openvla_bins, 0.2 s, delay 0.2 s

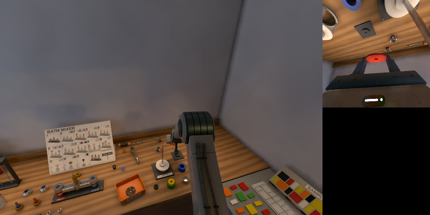R 84 236 992, -4 39 92, -100 2 -5, 56. Base. Camera 839, 0 -89 -45

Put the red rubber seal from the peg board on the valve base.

109 120 100 128 120 124 103 128 128 128
